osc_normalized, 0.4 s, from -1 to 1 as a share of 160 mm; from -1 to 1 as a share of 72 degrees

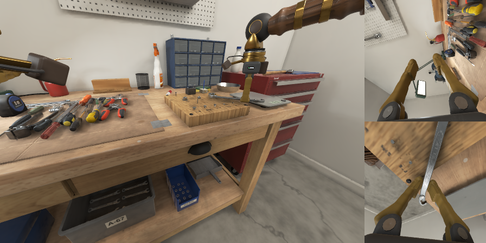R 490 -433 50, -2 -3 -100, 63 -78 1, 12. L 460 130 183, 99 14 0, 0 0 -100, 36. Camera 174 -38 172, 82 -36 -45, -40 -92 1

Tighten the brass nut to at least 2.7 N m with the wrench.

[-0.017, 0.034, 0.010, -0.001, -0.001, -0.031, 1.00, 0.000, 0.000, 0.000, 0.000, 0.000, 0.000, 0.28]
